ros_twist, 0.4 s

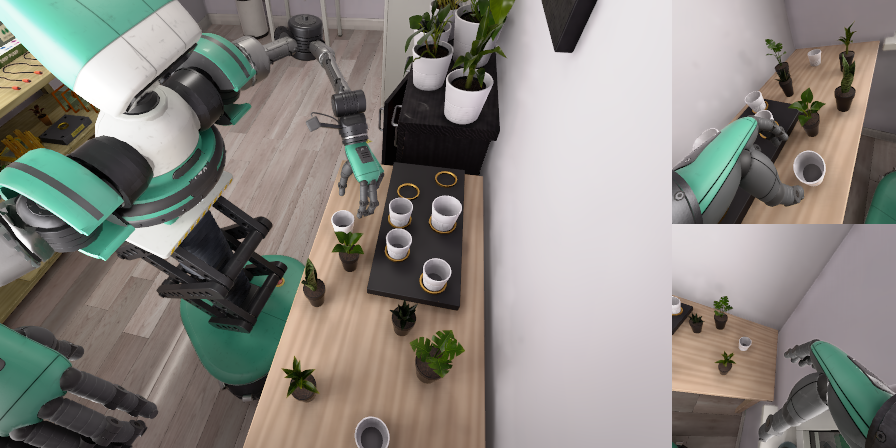R 371 -380 363, 2 14 -99, 99 -15 0, 96, tips 15 -12 123, 21 106 124, 4 106 125, -13 107 122, -28 104 102. L 423 144 103, -15 -26 -95, -85 53 -1, 69, tips 15 -5 124, 24 -89 126, 6 -89 125, -10 -40 66, -22 -39 60. Camera 645 -356 723, -30 54 -79, 91 40 -7

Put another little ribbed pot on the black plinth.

right_twist: {linear: {x: 0.000, y: 0.000, z: 0.000}, angular: {x: 0.00, y: 0.00, z: 0.00}}
right_gripper: {position: 0.096}
right_thumb: {thumb_x: 0.000, thumb_y: 0.000, thumb_z: 0.000}
right_index: {index_x: 0.000, index_y: 0.000, index_z: 0.000}
right_middle: {middle_x: 0.000, middle_y: 0.000, middle_z: 0.000}
right_ring: {ring_x: 0.000, ring_y: 0.000, ring_z: 0.000}
right_little: {little_x: 0.000, little_y: 0.000, little_z: 0.000}
left_twist: {linear: {x: -0.014, y: -0.010, z: -0.018}, angular: {x: -0.04, y: 0.03, z: 0.05}}
left_gripper: {position: 0.070}
left_thumb: {thumb_x: 0.000, thumb_y: 0.000, thumb_z: 0.000}
left_index: {index_x: 0.000, index_y: 0.000, index_z: 0.000}
left_middle: {middle_x: 0.000, middle_y: 0.000, middle_z: 0.000}
left_ring: {ring_x: 0.000, ring_y: 0.000, ring_z: 0.000}
left_little: {little_x: 0.000, little_y: 0.000, little_z: 0.000}
